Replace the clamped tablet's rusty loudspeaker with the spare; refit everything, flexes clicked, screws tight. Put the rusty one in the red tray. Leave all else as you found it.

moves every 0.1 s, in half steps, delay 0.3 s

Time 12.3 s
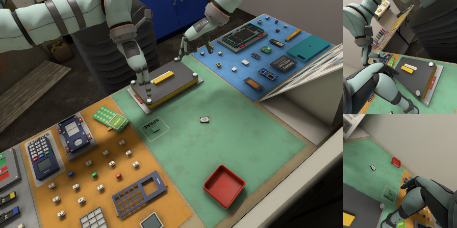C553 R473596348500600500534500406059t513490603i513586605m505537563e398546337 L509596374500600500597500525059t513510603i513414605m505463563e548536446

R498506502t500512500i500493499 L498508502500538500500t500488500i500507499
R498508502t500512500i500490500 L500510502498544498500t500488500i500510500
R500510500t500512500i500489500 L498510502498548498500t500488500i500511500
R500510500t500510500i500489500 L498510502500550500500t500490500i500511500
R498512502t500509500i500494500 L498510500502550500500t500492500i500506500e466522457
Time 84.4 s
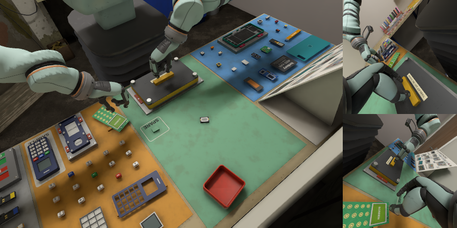C553 R454608336500600500594501534014t513521605i513558605m505537562e369529324 L484610371500600500582500557019t512482605i513438606m505463565e561558428

Lt500518488i504486491
Lt501507494
Lt500503497
Lm500499500
Rt500497501i499505501
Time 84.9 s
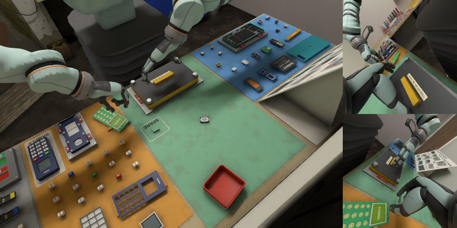C553 R454608337500600500594501534014t513521605i513558605m505537562e369529324 L484610371500600500582500557081t512530591i517391590m503392592e561558428

Rt500487502i499515502
Rt500477501i500524500
Rt500474498i500525497
Rt500480497
hold
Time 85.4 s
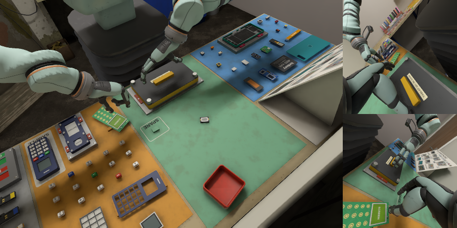C553 R454608337500600500594501534026t513513606i512568607m505537563e369529324 L484610371500600500582500557081t512532589i518390590m504389591e561558428

hold
hold
Rt500507501i500497501 L498506504t500497502i500503502m500503502
Rt500510499i500492501 L498514504t500492507i500508507m500509507
Rt500514493i500489496 L498516504500498502500t500488509i500511509m500512509
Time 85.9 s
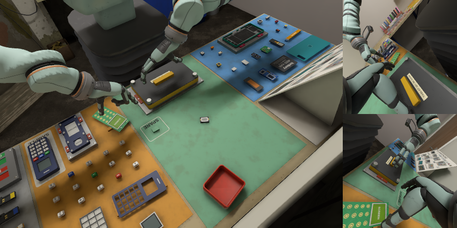C553 R454608337500600500594501534060t513490603i512589604m505537563e369529324 L484610371500600500582500557081t512532589i518390590m504389591e561558428

Rt500513487i500488490 L500512502i500511508m500512508
Rt500510488i500489486 L500508502t500493504i500511507m500508505
Rt501511492i501490490 L500506502t500496502i500506503m500505503
Rt501511497i501490496 Lt500496502i500504502m500504502
Rt501510499i501490499 L500500502t500496503i500502501
